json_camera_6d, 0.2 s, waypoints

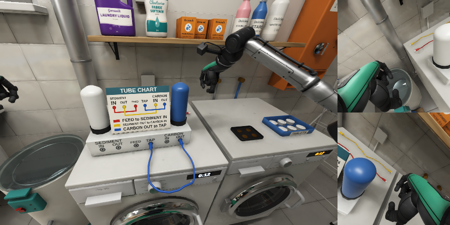R 157 -91 545, -3 85 53, -20 -52 83, 18, tips 17 24 107, 17 70 108, 6 44 74, -10 41 66, -21 40 59. L -474 -16 379, 10 84 54, 22 51 -83, 17, tips 17 -24 106, 17 -69 108, 7 -44 74, -10 -41 66, -22 -39 59. Base. Camera 434, 3 -86 -52
{"right": {"position": [0.157, -0.091, 0.545], "rotation": [-0.980, 0.075, -0.185, -0.197, -0.522, 0.830], "gripper": 0.018, "thumb": [0.017, 0.024, 0.107], "index": [0.017, 0.070, 0.108], "middle": [0.006, 0.044, 0.074], "ring": [-0.010, 0.041, 0.066], "little": [-0.021, 0.040, 0.059]}, "left": {"position": [-0.474, -0.016, 0.379], "rotation": [0.970, -0.202, 0.133, 0.220, 0.508, -0.833], "gripper": 0.017, "thumb": [0.017, -0.024, 0.106], "index": [0.017, -0.069, 0.108], "middle": [0.007, -0.044, 0.074], "ring": [-0.010, -0.041, 0.066], "little": [-0.022, -0.039, 0.059]}, "base": [0.000, 0.000, 0.000]}

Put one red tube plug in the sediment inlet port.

{"right": {"position": [0.156, -0.070, 0.561], "rotation": [-0.980, 0.075, -0.185, -0.196, -0.519, 0.832], "gripper": 0.018, "thumb": [0.017, 0.024, 0.107], "index": [0.017, 0.070, 0.108], "middle": [0.007, 0.043, 0.073], "ring": [-0.010, 0.041, 0.066], "little": [-0.021, 0.040, 0.059]}, "left": {"position": [-0.475, 0.006, 0.395], "rotation": [0.970, -0.202, 0.134, 0.221, 0.507, -0.833], "gripper": 0.017, "thumb": [0.017, -0.024, 0.106], "index": [0.017, -0.069, 0.108], "middle": [0.007, -0.044, 0.074], "ring": [-0.010, -0.041, 0.066], "little": [-0.021, -0.039, 0.059]}, "base": [0.000, 0.000, 0.000]}
